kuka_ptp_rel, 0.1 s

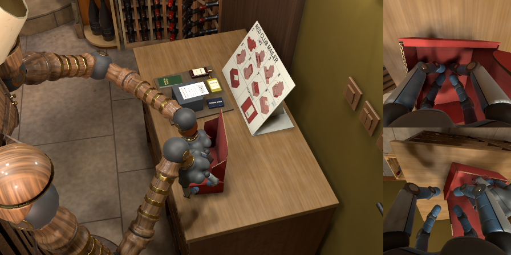R joints 31 15 -56 125 11 -112 -10, 591 -62 943, 34 12 -93, 68 65 33, 53, tips 0 -37 178, 35 0 177, 0 36 177, -37 0 177. L joints 41 56 -99 101 44 -83 -84, 660 95 823, 21 -1 -98, 83 52 18, 21, tips 0 21 179, 20 0 178, 0 -19 178, -21 0 179. Torso joints 411. Base. Camera 224 -901 2329, 24 59 -77, 93 -38 0

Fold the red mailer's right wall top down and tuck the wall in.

R: PTP_REL {A1 2.00, A2 -1.89, A3 1.88, A4 0.74, A5 3.48, A6 1.21, A7 -1.60}
R: GRIP(51.1)
R: SET_ring({ring_x 1.3, ring_y 0.0, ring_z 0.3})
L: GRIP(36.4)
